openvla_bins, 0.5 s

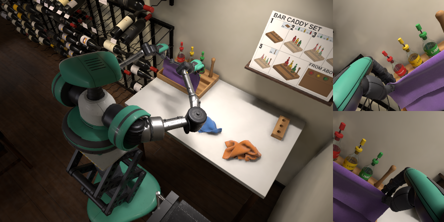R 188 -249 1480, 24 38 90, 60 -78 17, 1, tips 15 35 125, 25 50 126, 6 52 127, -10 43 56, -22 42 51. L 4 -366 1581, 24 37 90, -58 79 -18, 0, tips 15 -38 125, 24 -51 126, 6 -52 126, -10 -43 56, -22 -42 51. Base. Camera 1169, -1 -64 -77

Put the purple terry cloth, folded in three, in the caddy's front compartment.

146 127 159 128 128 128 0 128 128 128 128 128 128 128 128 128 128 128 128 128 128 128 145 128 160 128 128 128 0 128 128 128 128 128 128 128 128 128 128 128 128 128 128 128 128 128 128
